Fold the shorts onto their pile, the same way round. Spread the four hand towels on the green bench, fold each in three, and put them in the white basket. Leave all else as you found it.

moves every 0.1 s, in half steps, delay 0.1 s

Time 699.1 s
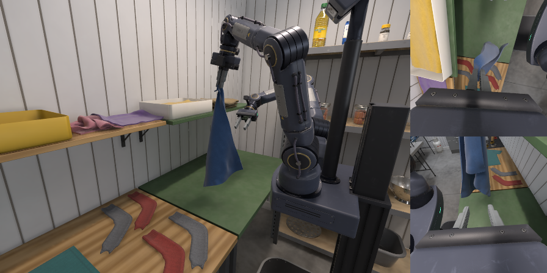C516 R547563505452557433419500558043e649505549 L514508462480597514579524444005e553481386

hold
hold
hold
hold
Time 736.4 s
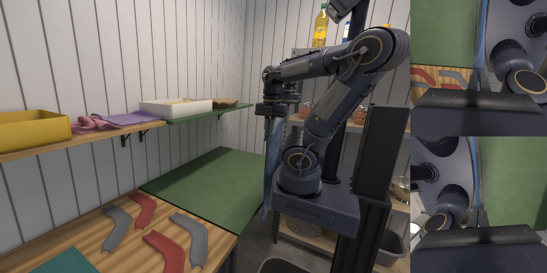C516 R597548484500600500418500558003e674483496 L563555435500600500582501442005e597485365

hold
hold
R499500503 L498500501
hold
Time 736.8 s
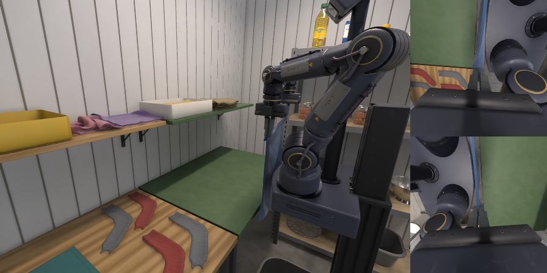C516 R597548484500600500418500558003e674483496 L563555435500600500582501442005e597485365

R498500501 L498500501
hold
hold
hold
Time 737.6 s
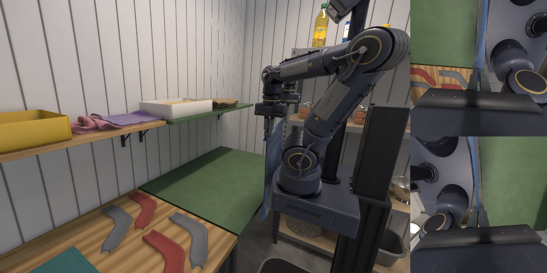C516 R597548484500600500418500558003e674483497 L563555435500600501582501442005e596485365

hold
hold
hold
hold
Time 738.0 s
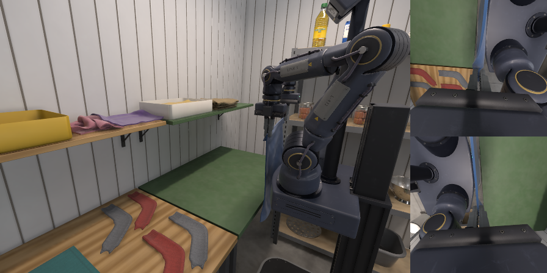C516 R597548484500600500418500558003e674483497 L563555435500600500582501442005e596485365

hold
R485500511504498505500 L484502510502500506500
R466504524508498510500 L467504522508500510500
R446510539511500515500 L448510539511498515500
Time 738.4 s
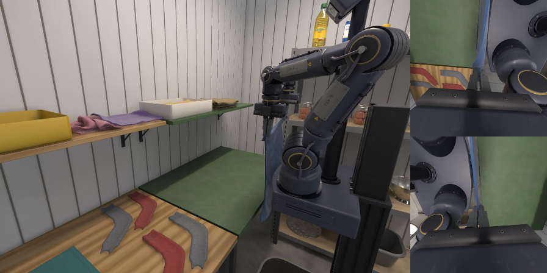C516 R594548486496600503418496557003e673482497 L560556437496600503581505442005e595484366

R427516552513500521500 L432516548513498519500e467482528
R420520557513500521500 L424520555513500521500
R420524557513500519500 L425522553515500520500
R423532553515500518500 L429530551515500518500
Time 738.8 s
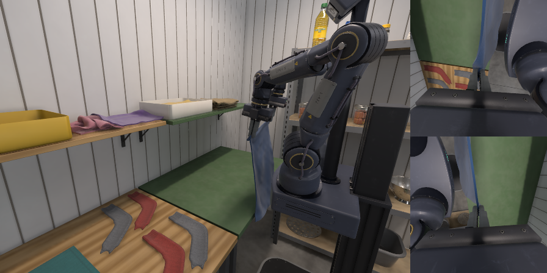C516 R581552496485598510419482557003e667481501 L547559446485598510580518443005e588481371

R425538553512500517500 L430538549512500517500
R430544549511500515500 L433544546510500516500
R430548549509500514500 L435546545509500514500
R434552548509500514500 L437548545511500513500
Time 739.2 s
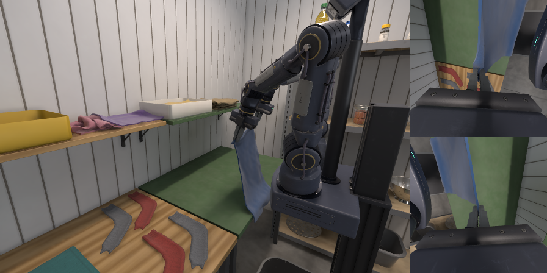C516 R565560506475595518422469554003e654480510 L532568456475595517578531445005e571479377

R434552548509500514500 L438550546511500513500
R438554546509500514500 L441552543509500514500
R437556545509500514500 L443552543509500514500
R439556544508500512500 L445554542508500512500
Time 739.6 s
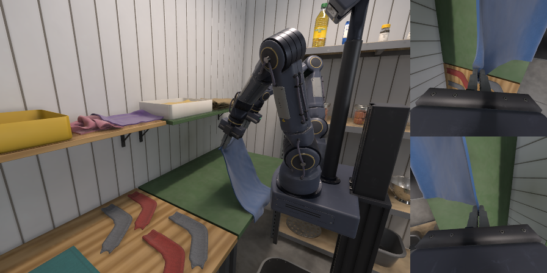C516 R551572516467591523425459552003e640482520 L519578466467591523575540447005e550483385

R441558543508500512500 L444556540508498512500
R442560541508500512500 L446558539508500512500e426538548
R444564540508500510500e427536533 L449560536508500512500e429544547
R446566539508500510500e427540533 L450562534508500510500
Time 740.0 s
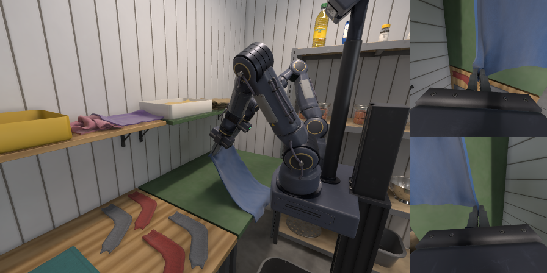C516 R538584525460587528428451550003e625487527 L508591474460587528571549449005e534490395

R448568539508500510500 L451562536508500510500
R449568536508500510500 L453564535508500510500
R451570536507500508500 L454566532508500510500
R451572536506500511500 L454566532508498510500
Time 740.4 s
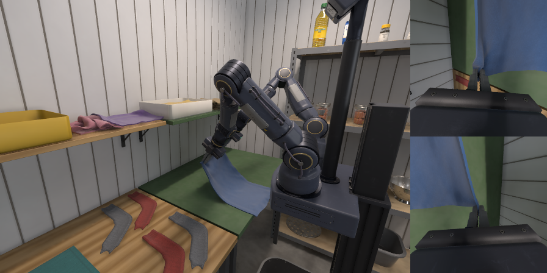C516 R526601534455583532432444547003e607499534 L496606482454583533568556452005e518504407

R453570535506500511500 L453564531506498511500
R453572535507500508500 L453566531505500509500
R451572537506500506500 L454566532504500507500
R453572535 L455566530
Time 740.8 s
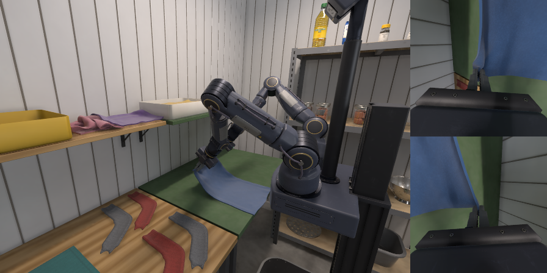C516 R517614540450580535434439545003e598508537 L487618488450579535565561454005e510514412

R455574534 L456566532
R455576534 L458564531
R455574534498500501500 L458564531499500498500
R455572534497500497500e462578506 L458562531499500496500
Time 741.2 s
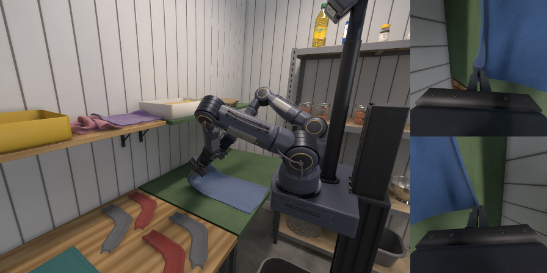C516 R507630548450579536435438545003e588523541 L478632495450579535565561455005e504528419

R456570534496500495500 L457560529497500497500
R462560525496500495500 L464548525496500495500
R472542518497500497500 L475532519496500495500
R488518508 L489514510
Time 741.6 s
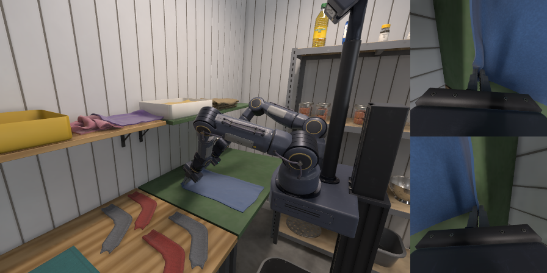C516 R498644554453582533433442547003e580537541 L469644501453582533567557453005e503539427

R499504503
R502498499500500500500
hold
hold
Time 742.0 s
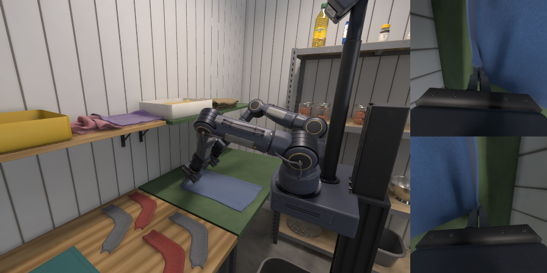C516 R497645555453582533433443547003e579540541 L469645502453582532567557453005e503540429

hold
hold
hold
R504496499
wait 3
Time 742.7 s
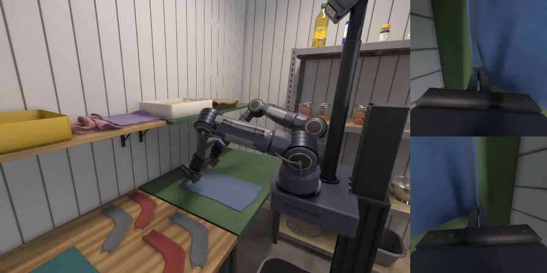C516 R497645555453582533433443547003e579540541 L469645502453582532567557453005e503540429

R502498499500500500510 L502498499500500500509
R500498500500502500509 L500498500500502500510
R498496501 L500494500500502500507
R497494499500500500517 L498492501500500500515
R498492501 L498492501501500502500
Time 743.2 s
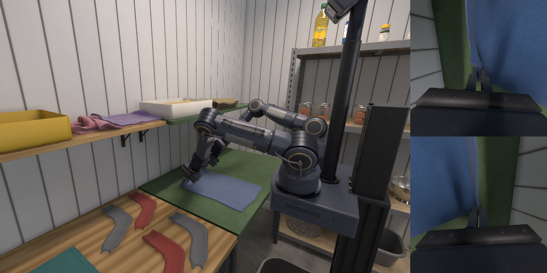C516 R497645555454582533433443548007e579540540 L468645502454582533567557452014e503540428

R498492501501500502512 L498492501501502502509
R500494500 L500494500
R500496500 L500494500
hold
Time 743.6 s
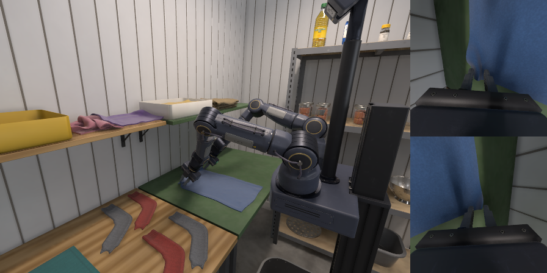C516 R496644555453582533433443547024e579540540 L468644502453582533566557452024e503539428

hold
hold
hold
hold
